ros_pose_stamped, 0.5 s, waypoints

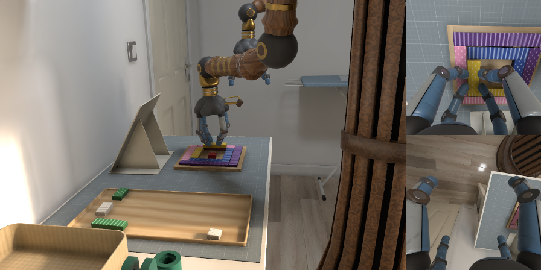R 634 -239 248, 0 0 -100, 0 100 0, 195, tips 0 -110 179, 109 0 179, 0 109 179, -109 0 179. L 531 82 57, -5 -2 -100, -99 13 4, 34, tips 0 27 178, 27 -1 178, 2 -26 179, -27 2 179. Base. Camera -465 1013 490, 72 -63 -29, -67 -74 -4
right_pose: {position: {x: 0.6344, y: -0.2390, z: 0.2477}, orientation: {x: 0.000, y: -1.000, z: -0.001, w: 0.001}}
right_gripper: {position: 0.1954}
right_thumb: {thumb_x: 0.0000, thumb_y: -0.1096, thumb_z: 0.1789}
right_index: {index_x: 0.1094, index_y: 0.0000, index_z: 0.1790}
right_middle: {middle_x: 0.0000, middle_y: 0.1094, middle_z: 0.1790}
right_ring: {ring_x: -0.1094, ring_y: 0.0000, ring_z: 0.1790}
left_pose: {position: {x: 0.5307, y: 0.0819, z: 0.0568}, orientation: {x: 0.660, y: -0.751, z: -0.009, w: 0.023}}
left_gripper: {position: 0.0335}
left_thumb: {thumb_x: 0.0000, thumb_y: 0.0267, thumb_z: 0.1783}
left_index: {index_x: 0.0265, index_y: -0.0010, index_z: 0.1779}
left_middle: {middle_x: 0.0017, middle_y: -0.0264, middle_z: 0.1788}
left_ring: {ring_x: -0.0268, ring_y: 0.0018, ring_z: 0.1789}
base: {forward: 0.0000, left: 0.0000, turn_left: 0.000}

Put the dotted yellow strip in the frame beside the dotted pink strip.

right_pose: {position: {x: 0.6349, y: -0.2393, z: 0.2474}, orientation: {x: 0.000, y: -1.000, z: 0.000, w: 0.000}}
left_pose: {position: {x: 0.5329, y: 0.0839, z: 0.0497}, orientation: {x: 0.659, y: -0.751, z: -0.010, w: 0.043}}
left_gripper: {position: 0.0198}
left_thumb: {thumb_x: 0.0000, thumb_y: 0.0253, thumb_z: 0.1776}
left_index: {index_x: 0.0236, index_y: -0.0001, index_z: 0.1767}
left_middle: {middle_x: -0.0003, middle_y: -0.0218, middle_z: 0.1770}
left_ring: {ring_x: -0.0220, ring_y: -0.0003, ring_z: 0.1769}
base: {forward: -0.0002, left: 0.0002, turn_left: 0.000}
